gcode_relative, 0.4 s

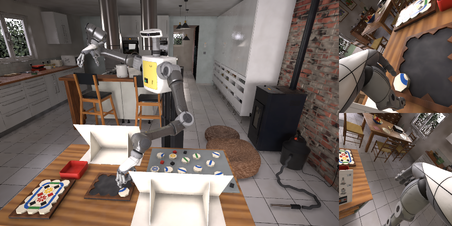R 550 -119 1444, 0 0 -100, 100 0 0, 104, tips 9 -10 133, 25 112 135, 7 113 135, -11 113 131. L 618 560 914, 2 13 -99, -100 -3 -2, 37, tips 13 -14 134, 16 -87 136, 7 -47 79, -11 -43 71. Base. Camera 893 1291 1609, -56 -74 -37, -80 60 1

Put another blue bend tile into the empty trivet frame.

T1 G91 G1 X-0.4 Y0.1 Z0.1
T2 G91 G1 X-57.5 Y-4.2 Z3.5 A-1.7 B-0.3 C-15.5 S37.1
